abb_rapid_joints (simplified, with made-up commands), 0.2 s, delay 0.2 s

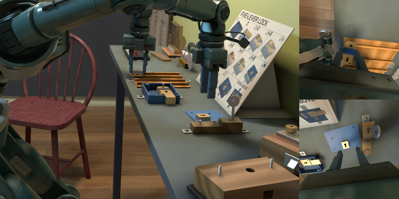R joints 119 34 -124 85 -65 77 36, 524 -210 87, 1 0 -100, 9 -100 0, 42. L joints 106 60 -109 116 -85 83 -43, 406 263 29, -1 0 -100, 99 -12 -1, 36. Torso joints 310. Base. Camera 153 -1429 438, 17 94 -29, 99 -16 5
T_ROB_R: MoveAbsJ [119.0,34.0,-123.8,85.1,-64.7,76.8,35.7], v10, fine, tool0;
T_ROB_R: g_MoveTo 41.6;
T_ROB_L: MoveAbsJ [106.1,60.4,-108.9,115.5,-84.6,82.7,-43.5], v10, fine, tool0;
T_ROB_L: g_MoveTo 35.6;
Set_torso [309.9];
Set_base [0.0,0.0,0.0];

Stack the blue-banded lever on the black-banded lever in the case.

T_ROB_R: MoveAbsJ [119.2,34.0,-123.8,85.0,-64.6,77.0,35.6], v10, fine, tool0;
T_ROB_L: MoveAbsJ [109.8,51.8,-106.8,112.7,-78.9,84.7,-37.0], v300, fine, tool0;
T_ROB_L: g_MoveTo 0.0;
Set_torso [308.3];
Set_base [0.1,0.1,0.0];
